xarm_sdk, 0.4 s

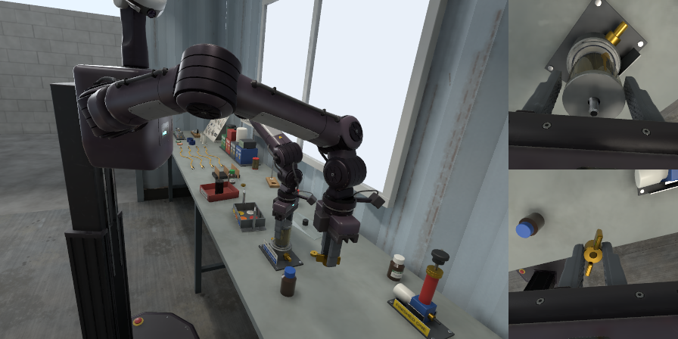R 579 -324 244, 0 0 -100, 19 -98 0, 20. L 535 9 108, 0 0 -100, -57 -82 0, 72. Base. Camera 360 -848 626, 6 94 -32, 100 -4 7
right.set_servo_cartesian([579.2, -324.3, 243.5, 179.9, -0.2, 10.9])
right.set_gripper_position(154)
left.set_servo_cartesian([534.6, 9.2, 108.1, -180.0, 0.2, -34.9])
left.set_gripper_position(556)
base.move(0.0, 0.0, 0.0)

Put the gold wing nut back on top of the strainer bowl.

right.set_servo_cartesian([579.4, -324.3, 243.9, 179.8, -0.2, 10.9])
right.set_gripper_position(11)
left.set_servo_cartesian([534.6, 8.9, 113.3, -180.0, 0.1, -34.9])
left.set_gripper_position(616)
base.move(0.1, -0.1, 0.0)
